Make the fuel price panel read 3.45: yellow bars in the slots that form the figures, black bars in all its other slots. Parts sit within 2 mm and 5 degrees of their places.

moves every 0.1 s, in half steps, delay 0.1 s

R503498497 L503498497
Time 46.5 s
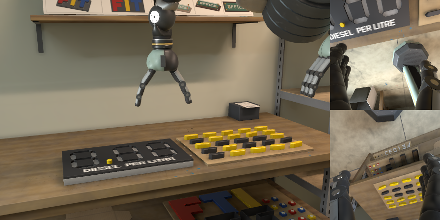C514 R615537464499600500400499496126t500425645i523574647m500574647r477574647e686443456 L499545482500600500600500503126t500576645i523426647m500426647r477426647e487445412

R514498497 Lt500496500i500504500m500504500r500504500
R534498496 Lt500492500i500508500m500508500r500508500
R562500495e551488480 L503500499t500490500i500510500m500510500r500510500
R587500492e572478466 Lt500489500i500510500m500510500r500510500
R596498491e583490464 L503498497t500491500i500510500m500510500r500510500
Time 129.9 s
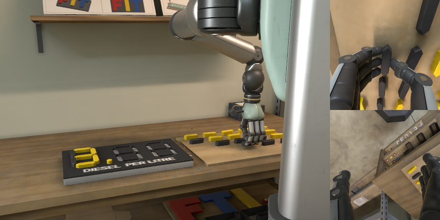C514 R647537488499600500404499528126t500425645i523574647m500574647r477574647e706442447 L579594536500600500466500594011t500516644i523487647m500487647r477487646e515490521

L446462495
L422472493
L402482491e415482469
L393490492e410486462
L395496492e417492458
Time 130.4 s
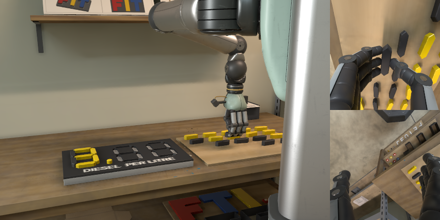C514 R647537488499600500404499528126t500425645i523574647m500574647r477574647e706442447 L557587535500600500466500594011t500516644i523487647m500487647r477487647e494485514

L397498492
L397498492
L399498493
L398498490
L394498490
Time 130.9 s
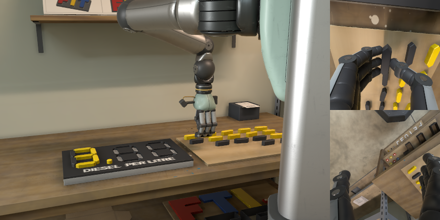C514 R647537488499600500404499528126t500425645i523574647m500574647r477574647e706442447 L529587533500600500466500594011t500516644i523487647m500487647r477487647e472485499

L394500490
L395498492
L397498492
L399498493
L397498492
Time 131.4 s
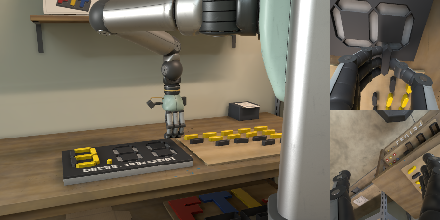C514 R647537488499600500404499528126t500425645i523574647m500574647r477574647e706442447 L500587531500600500466500594011t500516644i523487647m500487647r477487647e457487480

L400496491
L398496490
L399498493
L404498492
L422498493
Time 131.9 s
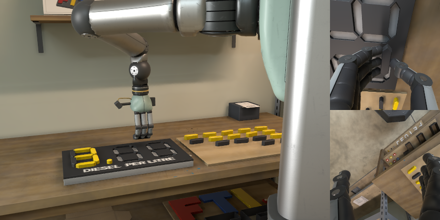C514 R647537488500600500404499528126t500425645i523574647m500574647r477574647e706442447 L470587529500600500466500594011t500516644i523487647m500487647r477487647e451489465

L446498495
L474498497
hold
L502496498
hold
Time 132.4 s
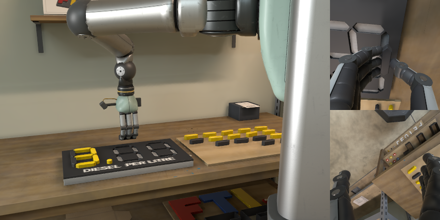C514 R647537488500600500404499528126t500425645i523574647m500574647r477574647e706442447 L465587529500600500466500594011t500516644i523487647m500487647r477487647e450489463

hold
hold
L503498497
hold
L503496497500502500500
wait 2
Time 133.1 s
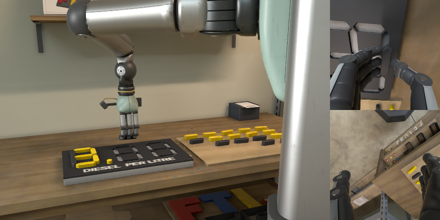C514 R647537488500600500404500528126t500425645i523574647m500574647r477574647e706442447 L465587529500600500467500595011t500516644i523487647m500487647r477487647e450489463

hold
L491506492500496500500
L483514486
L483520486500496500500
L490520492
L497518495
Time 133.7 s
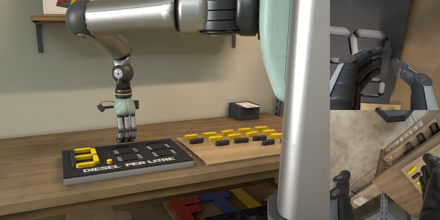C514 R646537488500600500404500528126t500425645i523574647m500574647r477574647e706442447 L462591527500600499465500594011t500516644i523487647m500487647r477487647e450489462

L502514498
L502510498
L501508496
hold
L498500498
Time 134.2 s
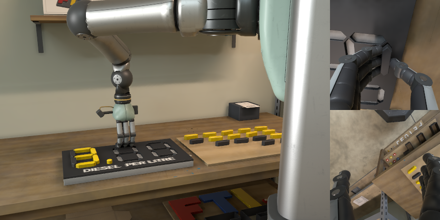C514 R647537488500600500404499528126t500425645i523574647m500574647r477574647e706442447 L462594527500600499465500594011t500516644i523487647m500487647r477487647e450489463

hold
hold
hold
L502500498t500495499i500503499m500503499r500503499
Lt500501500i500501500m500501500r500501500
Li500499500m500499500r500499500
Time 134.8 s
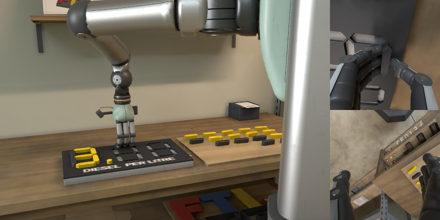C514 R647537488500600500404500528126t500425645i523574647m500574647r477574647e706442447 L462594527500600500465500594012t500517645i523487647m500487647r477487647e450489463

Lt500501500i500499500
Lt500501500i500498500m500498500r500498500
Li500498500m500498500r500498500
Lt500505500i500494500m500494500r500493500
L503496497t500511500i500488500m500488500r500488500
L505478497t500516500i500483500m500483500r500483500
L511460498i500488500m500488500r500489500
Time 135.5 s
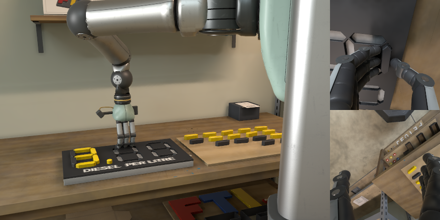C514 R647537488500600500404500528126t500425645i523574647m500574647r477574647e706442447 L462594527500600500465500594027t500523645i523479647m500479647r477478647e450489462

L531460498t500505500i500495500m500495500r500496500
L555474500500498500500m500501500
L583484503t500498500i500502500
L599492505500498502500r500501500
L607496505500498500500
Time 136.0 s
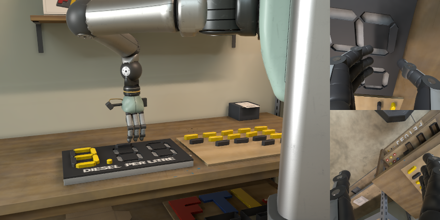C514 R647537488500600500404500528126t500425645i523574647m500574647r477574647e706442447 L479587528500600500464500593041t500531645i523472647m500472647r477471647e451489467

L605496504500498500500
L606496502500498500500
L608498503
L605498504500498500500e540494572
L607498505e548492574
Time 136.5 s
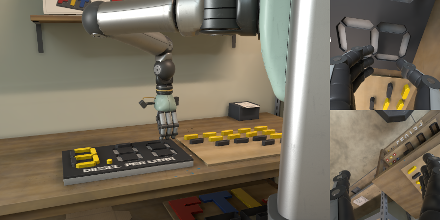C514 R647537488500600500404500528126t500425645i523574647m500574647r477574647e706442447 L505587529499600500462500592040t500530645i523472647m500472647r477472647e460488483

L605498504500498498500e554496575
L606498502500498498500
L605496504
L606498502500498500500
L606498502
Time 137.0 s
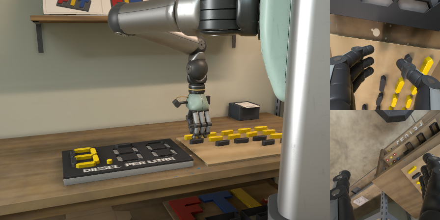C514 R647537488500600500404500528126t500425645i523574647m500574647r477574647e706442447 L534587531500600500460500592040t500530645i523472647m500472647r477472647e476488502

L607498505500498500500e587502564
Re502498502 L605500504e592488559
Re500500500 L605498504502498498500e597482553
L605498504e597488545
L604496504500498500500
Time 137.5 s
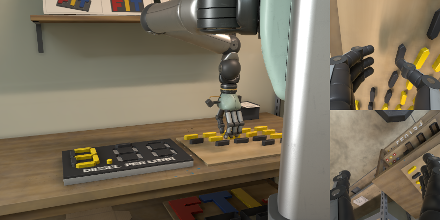C514 R647537488499600500404499528126t500425645i523574647m500574647r477574647e706441447 L563587533499600500459500591040t500530645i523472647m500472647r477472647e501486517

L604498504500498500500
L606498502
L604498502500498500500e607490517
L604498504e610484511
L607498505502498498500e607494505
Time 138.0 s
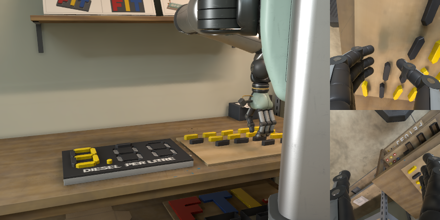C514 R647537488500600500404500528126t500425645i523574647m500574647r477574647e706441447 L591587534499600500457500590040t500530645i523472647m500472647r477472647e529485523

L605500504
L605504504500498498500
L598514502
L577522502
L553522501502498500500
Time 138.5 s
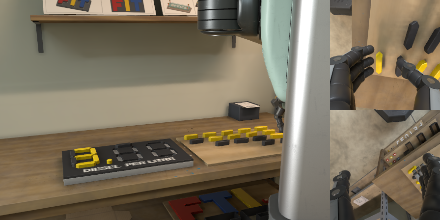C514 R647537487499600500404499528126t500425645i523574647m500574647r477574647e706442447 L620589535499600499456500590040t500530645i523472647m500472647r477472647e556489520

L525514499
hold
hold
L496498499
L498502500t500499500i500502500m500502500r500502500
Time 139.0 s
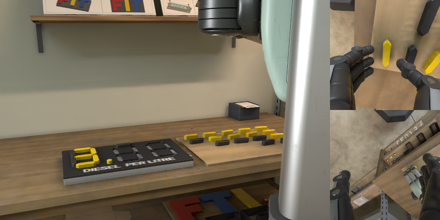C514 R647537487499600500404499528126t500425645i523574647m500574647r477574647e706442447 L625592536499600500455500589040t500530645i523472647m500472647r477472647e560491519

L496516499500498498500t500495500i500506500m500505500r500505500
L494528499500496498500t500492500i500509500m500509500r500508500
L494530501t500489500i500511500m500511500r500511500
L496522501500498498500t500489500i500512500m500512500r500512500
L497512497t500489500i500506500m500505500r500511500
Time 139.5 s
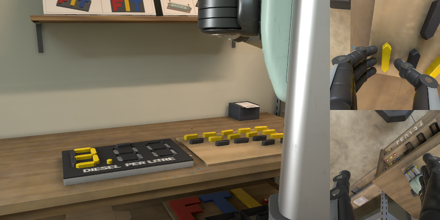C514 R647537488499600500404499528126t500425645i523574647m500574647r477574647e706442447 L624598536500600500453500588020t500521645i523483647m500483647r477482647e560495519

Lt500495500i500506500m500505500r500505500
L498498498t500501500i500501500m500501500r500501500
Lt500497499i500504499m500503499r500501499
Lt500493497i500505498m500504498r500503498
L498494500t500490496m500505498r500505498
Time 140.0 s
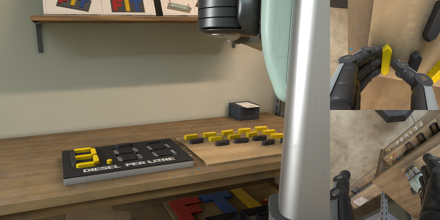C514 R647537487499600500404499528126t500425645i523574647m500574647r477574647e706442447 L624599536500600500453500588013t500518645i523487647m500487647r477486647e560495519

L497474497500504500500
L489456496500508500500i500505498m500505498
L466454495500516500500t500491497
L440460491500526500500r500505498e443462516
L415472488500530500500m500505499e420464520
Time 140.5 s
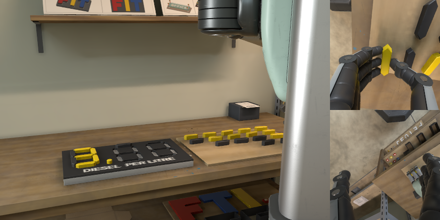C514 R647537487499600500404499528126t500425645i523574647m500574647r477574647e706442447 L619591536500600500461500592012t500517644i523488647m500487646r477487646e551488521

L397482484498530500500e403470516
L389490482498530500500e398482507
L387494484500530500500e398484501
L391498483500530502500
L391498483500530502500
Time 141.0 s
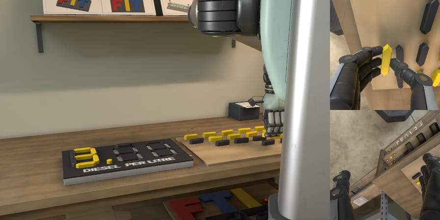C514 R647536488499600500404499528126t500425645i523574647m500574647r477574647e706441447 L592587532501600500489500599012t500517644i523488647m500487647r477487646e524481523

L392500481498530500500
L389498482498530500500
L391498483500530502500
L391500483500530502500e410492462
L392500481500530500500e406490453
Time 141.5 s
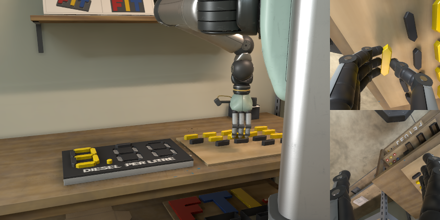C514 R647537488499600500404499528126t500425645i523574647m500574647r477574647e706442447 L562587527501600500517500599012t500517644i523488647m500487647r477487646e496479515

L394498481500530500500
L392496481500532500500e405510437
L394498481500530502500e410522432
L391500483500530502500
L393500483500530502500
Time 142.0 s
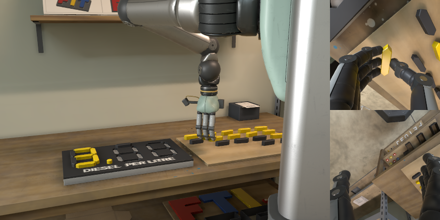C514 R647537488499600500404499528126t500425645i523574647m500574647r477574647e706441447 L533587523501600500544500590012t500517644i523488647m500487647r477487646e470482496

L393498483500530500500
L391496483500532500500
L394498481500532502500
L394498481500530502500
L396498482500530500500
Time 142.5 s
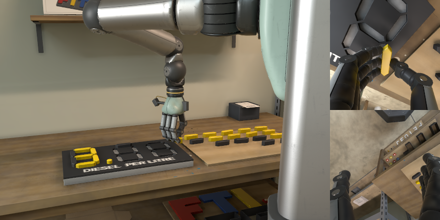C514 R646537488499600500404499528126t500425645i523574647m500574647r477574647e706441447 L503587519501600499568500573012t500517644i523488647m500487647r477487646e453488471

L394498481500532500500
L393498483500532502500
L394498481500530502500e484506439
L396498482500530500500e489496448
L399498483500530500500e491488455
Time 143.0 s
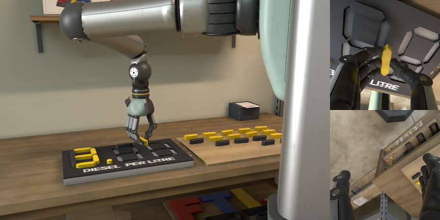C514 R646537488500600500404499528126t500425645i523574647m500574647r477574647e706442447 L474587514501600499586500552012t500517644i523488647m500487647r477487646e447491450

L419498487502528502500e495486474
L447498491502524502500
L473496494500514500500
L493498496500504500500
hold
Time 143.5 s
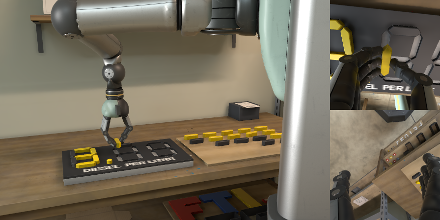C514 R647537488500600500404500528126t500425645i523574647m500574647r477574647e706442447 L457587512501600499594499534012t500517644i523488647m500487647r477487646e446489446

hold
L496504509
L492512519500498502500
L492518517
L496520509500498500500
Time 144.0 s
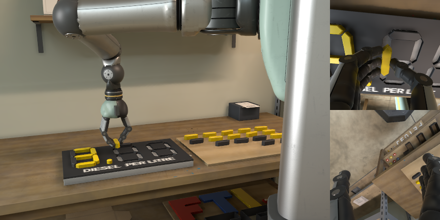C514 R647537488500600500404500528126t500425645i523574647m500574647r477574647e706441447 L456590515500600499594501534012t500517644i523488647m500487647r477487646e447489450

L500518502
L501514496
L500508498
L500506498
L502504500
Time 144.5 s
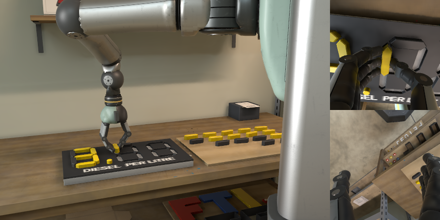C514 R647537487500600500404499528126t500425645i523574647m500574647r477574647e706441447 L456594516500600499594500535012t500517644i523488647m500487647r477487646e447489452

L502502500
hold
hold
Lt500495498i500502499m500503499r500502499
L501500496t500501500i500501500m500501500r500501500
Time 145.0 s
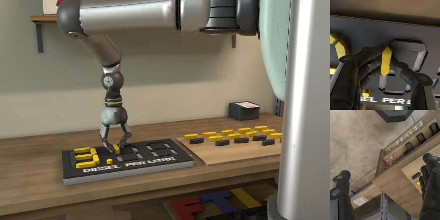C514 R647537488500600500404500528126t500425645i523574647m500574647r477574647e706441447 L456594516500600499594500535012t500517644i523488646m500487647r477487646e447489452

Li500499500m500499500r500499500
Lt500501500
Lt500501500i500498500m500498500r500499500
Li500498500m500498500r500498500
Lt500506500i500494500m500494500r500495500
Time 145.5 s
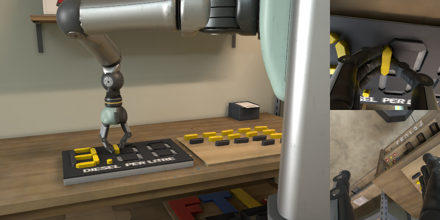C514 R647537488500600500404500528126t500425645i523574647m500574647r477574647e706442447 L456595516500600499594500535015t500518644i523486646m500486647r477485647e447489452

L501496496t500511500i500487500m500487500r500491500
L503478497500496500500t500516500i500483500m500483500r500489500
L510458502500490500500t500511500i500488500m500488500r500491500
L528460510502478500500t500504500i500495500m500496500
L551476519500468500500r500497500
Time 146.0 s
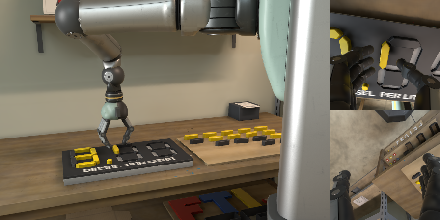C514 R646537488500600500404500528126t500425645i523574647m500574647r477574647e706442447 L458589517500600500590500543043t500531645i523471646m500470647r477473647e447488451

L574486528500464500500i500501500
L592490538500462500500
L598494539500462502500t500499500
L596496537500462502500
L595498535502462500500
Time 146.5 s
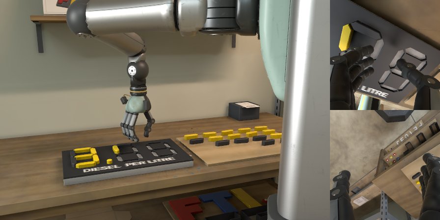C514 R647537488500600500404500528126t500425645i523574647m500574647r477574647e706441447 L481587527500600499570501571041t500530645i523472646m500472647r477472647e451488467

L596498537502460500500
L596498537500462500500
L598498537500462500500e546496583
L596498537502462500500
L598496539502460500500
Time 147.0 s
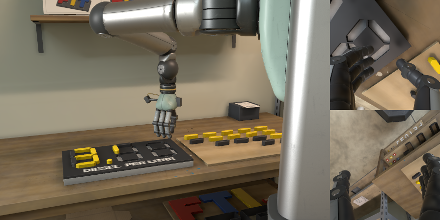C514 R647537488500600500404500528126t500425645i523574647m500574647r477574647e706442447 L507587538499600500541500591041t500530645i523472646m500472647r477472647e463488487

L598498537500460500500
L596498537500462500500
L594498537502462500500
L596498537502462498500
L596504537502462498500
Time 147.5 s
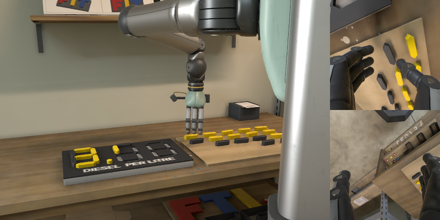C514 R647537488500600500404500528126t500425645i523574647m500574647r477574647e706442447 L536587550500600500502500600041t500530645i523472646m500472647r477472647e481490506

L593514534502462500500
L576520528502466500500
L549520519500472500500
L525514507500482500500
hold
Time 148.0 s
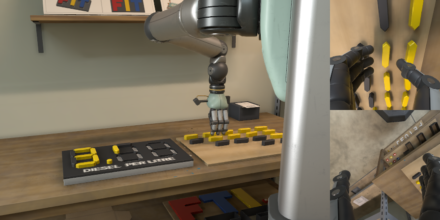C514 R647537488499600500404499528126t500425645i523574647m500574647r477574647e706442447 L551592555499600499477500597041t500530645i523472646m500472647r477472647e497494515

hold
hold
L500498498
hold
L502508498t500497500i500503500m500504500r500503500e506498501
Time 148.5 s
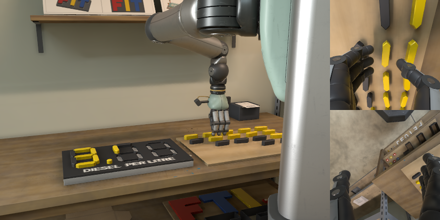C514 R647537488499600500404499528126t500425645i523574647m500574647r477574647e706442447 L551592555499600500477500597041t500530645i523472646m500472647r477472647e497494515

L502522500500498498500t500494500i500507500m500507500r500507500
L500530500t500490500i500510500m500510500r500510500
L500528498t500489500i500511500m500511500r500512500
L500516498t500489500i500512500m500512500r500512500
L500506498t500490500i500505500m500505500r500505500
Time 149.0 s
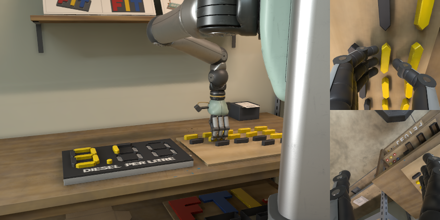C514 R647537488500600500404499528126t500425645i523574647m500574647r477574647e706441447 L551598556500600500476500597015t500518645i523485647m500485647r477486647e498496515

L500500498502498500500t500496500i500505500m500505500r500505500
Lt500499499i500501499m500501499r500501499
L500498498500500500500t500496498i500503499m500504499r500504499
Lt500492496i500504498m500505498r500505498
L498486498500498500500t500491496
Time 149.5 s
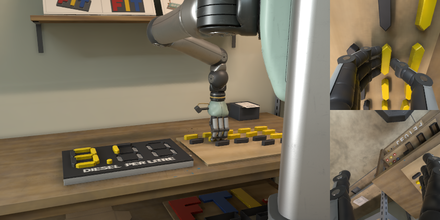C514 R647537488500600500404499528126t500425645i523574647m500574647r477574647e706441447 L551598556500600500475500597012t500517644i523486646m500487647r477487647e498497515

L497464495500494500500i500505498m500505498r500505498
L490450492500486500500i500505499
L476456487500474500500e475478491
L461468481500466500500e466470485
L446476476500464500500e454478476
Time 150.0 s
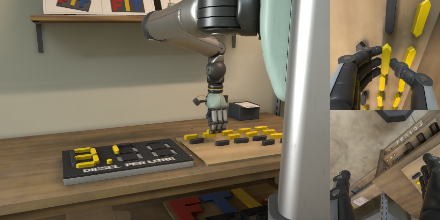C514 R647537487499600500404499528126t500425645i523574647m500574647r477574647e706441447 L546589553500600500458500591012t500516644i523487647m500487647r477487646e491491513

L440484473500464500500e453490473
L439494471500462500500
L439496471500462500500
L439500471500464500500
L439498471500464502500
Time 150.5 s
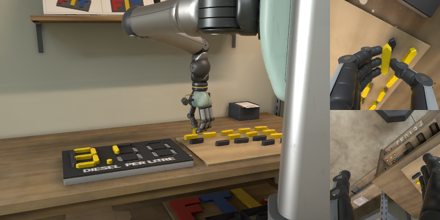C514 R647537488499600500404499528126t500425645i523574647m500574647r477574647e706441447 L527587546500600500427500569012t500516644i523487647m500487646r477487646e477490503

L439498471500464502500
L442498473500464500500
L441498471500464500500
L441498471500464500500
L441498471500464500500
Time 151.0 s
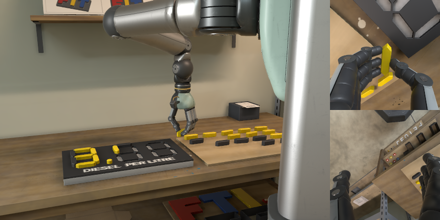C514 R647537488500600500404499528126t500425645i523574647m500574647r477574647e706441447 L513587539500600500410500544012t500516644i523487647m500487646r477487646e465490491

L439498471500464500500
L439498471500464500500
L441498471500464500500
L441498471500464502500
L441498471500464502500
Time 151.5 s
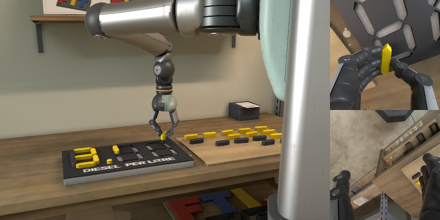C514 R647537488500600500404499528126t500425645i523574647m500574647r477574647e706441447 L496587532500600500401500511012t500516644i523487647m500487646r477487646e456489477

L440498473500464500500
L440496473500464500500
L441496471500464500500
L448498475500464500500
L463498482500468500500
